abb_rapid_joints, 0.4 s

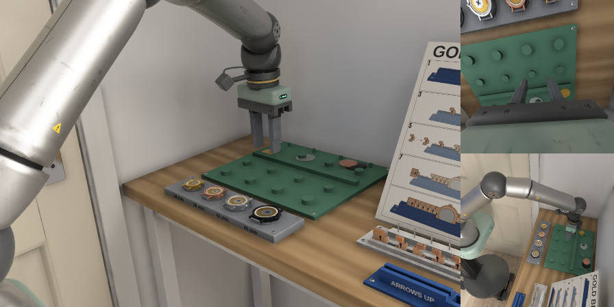R joints -2 42 16 77 -12 64 24, 638 125 58, -1 0 -100, 8 100 0, 40. Torso joints 486. Camera -36 -548 404, 61 71 -35, 73 -67 -9
MoveAbsJ [-1.9,41.6,16.1,76.6,-11.8,63.9,24.2], vmax, fine, tool0;
g_MoveTo 40.0;
Set_torso [486.4];

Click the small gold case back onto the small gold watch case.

MoveAbsJ [-9.1,55.5,14.5,52.9,-12.5,72.7,28.3], vmax, fine, tool0;
